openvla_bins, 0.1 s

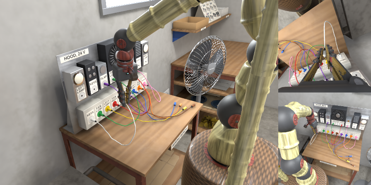R -62 33 923, -4 81 59, -87 27 -42, 11. Camera 679, -4 -88 -47

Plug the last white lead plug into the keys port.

118 119 131 127 115 121 1
